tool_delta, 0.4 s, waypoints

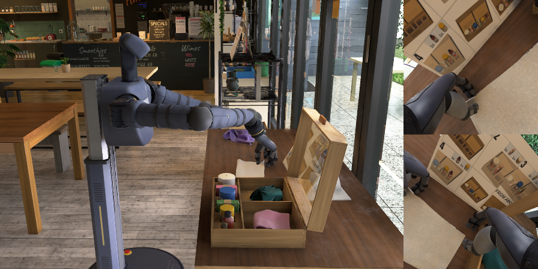R 258 641 1635, -19 98 1, 98 19 -1, 27, tips 15 26 124, 24 68 125, 6 68 125, -10 40 66, -21 39 59. L 292 722 1847, -25 97 6, -94 -26 21, 20, tips 15 -29 124, 23 -64 125, 6 -65 125, -10 -40 66, -22 -39 60. Base. Camera 743, 0 30 95, 100 2 0

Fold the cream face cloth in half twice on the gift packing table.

R500500500500500500499t500500500i500500500m500501500r500500500l500500500 L500507499504500500489t500494500i500507500m500506500r500500500l501500499 B500500500
